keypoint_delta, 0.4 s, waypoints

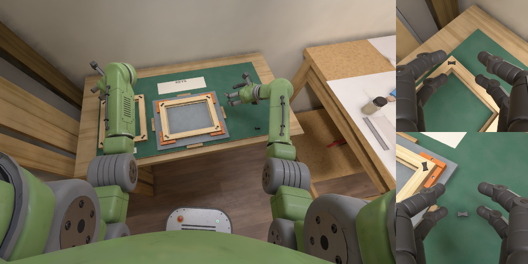R 161 661 549, -49 70 53, 73 0 68, 42, tips 18 -29 147, 18 29 147, -18 29 147, -18 -29 146. L -396 594 528, -61 68 42, 57 1 82, 40, tips 18 28 147, 18 -28 147, -18 -28 147, -18 28 147. Base. Head 3 62. Camera 738, 0 88 47, 100 0 0

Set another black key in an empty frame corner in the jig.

R499511500509500508494500493t500507499i500489497m500490497r500510498 L500500500497500496502500504t500500500i500500500m500500500r500500500 B500500500
